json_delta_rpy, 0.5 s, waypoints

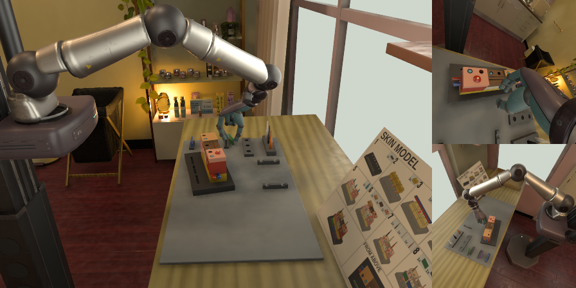R 553 192 148, -2 0 -100, -90 44 2, 23, tips 15 27 124, 24 65 125, 6 65 125, -10 40 66, -22 39 59. Base. Camera 516 -834 615, -1 90 -43, 100 -1 -4

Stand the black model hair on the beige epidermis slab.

{"arm": {"position": {"x": 54.6, "y": 63.7, "z": -0.9}, "rotation": {"roll": 0.8, "pitch": 0.5, "yaw": -38.4}, "grip": 0.21, "thumb": {"thumb_x": 0.0, "thumb_y": 2.2, "thumb_z": -0.1}, "index": {"index_x": 0.0, "index_y": -1.0, "index_z": 0.0}, "middle": {"middle_x": 0.0, "middle_y": -1.0, "middle_z": 0.0}, "ring": {"ring_x": 0.0, "ring_y": 1.0, "ring_z": 0.0}, "little": {"little_x": 0.2, "little_y": 0.0, "little_z": 0.1}}, "base": {"forward": -0.1, "left": 0.0, "turn_left": 0.0}}
